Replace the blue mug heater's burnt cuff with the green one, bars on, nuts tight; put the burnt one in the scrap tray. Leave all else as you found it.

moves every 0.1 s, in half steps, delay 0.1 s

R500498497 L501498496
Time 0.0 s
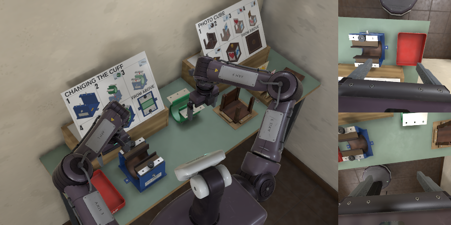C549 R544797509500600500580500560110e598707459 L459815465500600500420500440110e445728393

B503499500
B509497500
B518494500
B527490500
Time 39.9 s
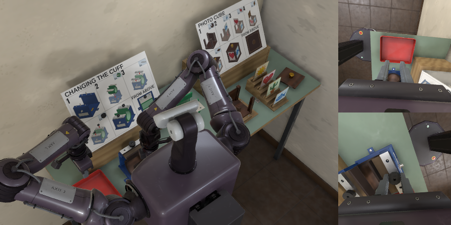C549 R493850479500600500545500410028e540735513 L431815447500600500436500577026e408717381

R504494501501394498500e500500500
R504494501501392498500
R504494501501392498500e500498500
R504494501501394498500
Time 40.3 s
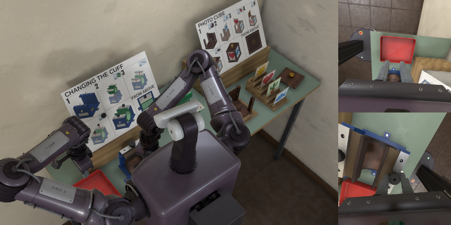C549 R493850479500600500596500472028e540735513 L431815447500600500436500577026e408717381

R504494501501402498500
R502498501500438500500
R503498500500478500500
hold
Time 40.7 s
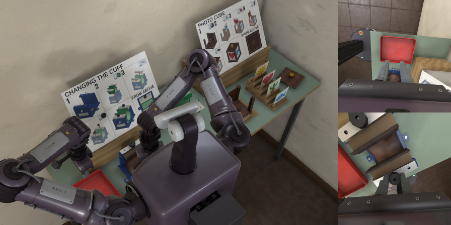C549 R493850479500600500596500529028e539732512 L431815446500600500436500577026e408717381

hold
R503490500
R503478500500502500500
R506468502500504500500
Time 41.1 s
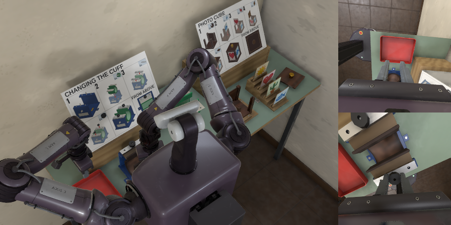C549 R493848479500600500596499530028e539732512 L431815447500600500436500577026e408717381

R511464506500510500500
R523472513500524500500
R539486522500542500500
R557494534500564500500
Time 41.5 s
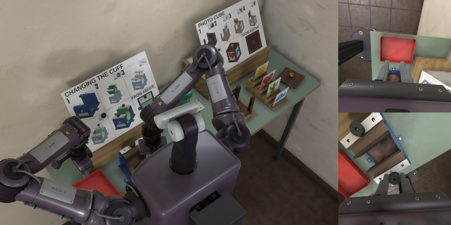C549 R496842481500600500599499516028e545728512 L431815446500600500436500577026e408717381

R572498544500580500500e599528522
R579500548500588500500e626558523
R585500550502594501500e632556508
R583504550503596500500
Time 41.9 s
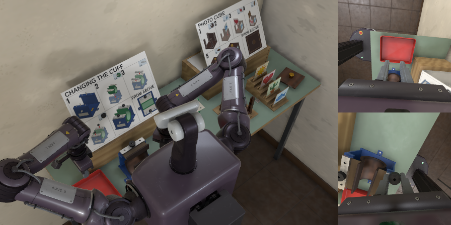C549 R509841490500600500593500463028e567735517 L431815447500600500436500577026e408717381

R575510544501596498500
R559526535500596500500e579544482
R543544525502596501500
R526566515501596498500
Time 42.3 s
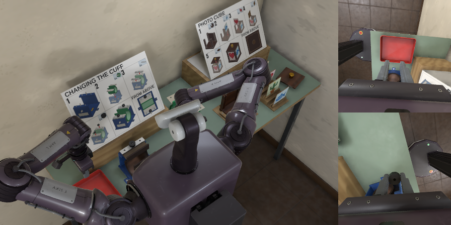C549 R527846500500600500534500406028e591744513 L432815447500600500436500577026e408717382

R510582507501594498500e494552505
R502592501502594501500e484554508
R501592498502594501500
R501582498502584501500
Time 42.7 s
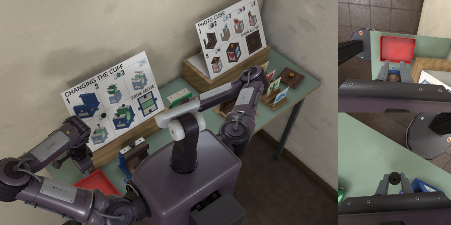C549 R529862502501600500471500404028e591755514 L431815447500600500436500577026e408717382

R500572497502572501500
R500552497502548501500
R500536497502524501500
R500526497502510501500
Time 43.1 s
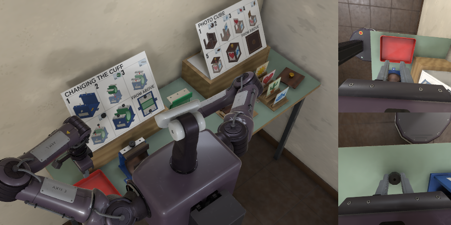C549 R530879502501600500425501434028e587763514 L431815447500600500436500577026e408717382

R501518498502502501510
R501508498500500500508
hold
hold
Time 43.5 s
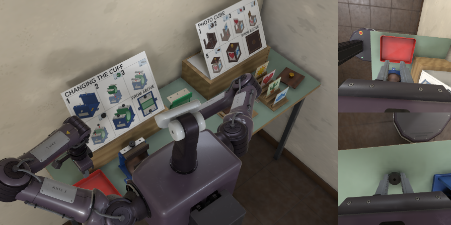C549 R530883502501600500423501436035e586765514 L431815447500600500436500577026e408717382

R500500500
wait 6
R500498497
hold
R500498497
